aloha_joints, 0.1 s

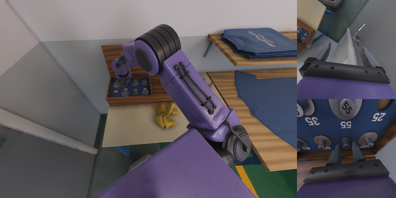R joints 130 -13 2 81 0 -32 44, 657 -172 96, 39 -11 -91, 28 96 1, 36. L joints 157 -14 -45 65 77 -135 18, 471 351 491, 0 0 -100, 0 100 0, 94. Torso joints 699. Base. Head -31 54. Camera 113 -38 615, 50 -30 -81, -52 -85 0
[2.748, -0.253, -0.786, 1.133, 1.351, -2.359, 0.315, 1.00, 2.273, -0.234, 0.031, 1.406, -0.005, -0.559, 0.770, 0.38, 0.699, 0.000, 0.000, 0.000, -0.548, 0.948]

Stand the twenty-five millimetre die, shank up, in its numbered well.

[2.748, -0.252, -0.785, 1.132, 1.351, -2.359, 0.315, 1.00, 2.316, -0.224, 0.042, 1.412, 0.008, -0.603, 0.771, 0.37, 0.699, 0.000, 0.000, 0.000, -0.547, 0.948]
